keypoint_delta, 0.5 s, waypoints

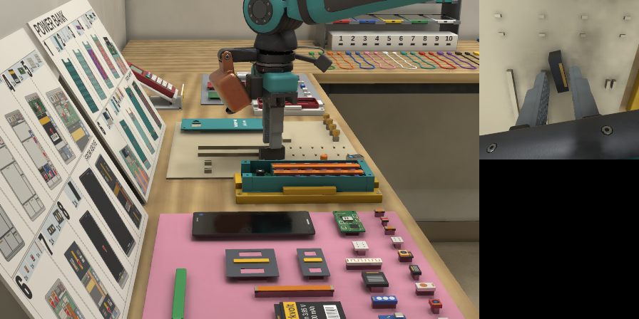R 59 347 1170, 0 100 0, 28 0 -96, 24. Camera 1208, 0 31 95, 100 -1 0

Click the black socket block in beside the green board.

R499511500
